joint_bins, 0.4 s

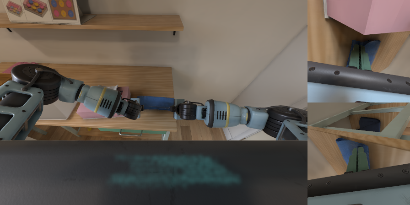R joints 69 39 -94 111 20 -64 -2, 477 -126 24, 64 14 -76, -77 1 -64, 2. L joints 95 21 -125 106 30 -67 24, 486 105 22, 64 4 -76, 76 2 64, 2. Torso joints 514. Base. Head 0 52. Camera 91 0 572, 61 0 -79, 0 -100 0

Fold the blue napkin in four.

128 127 128 127 127 128 128 1 128 128 128 128 127 128 128 0 128 128 128 128 128 128
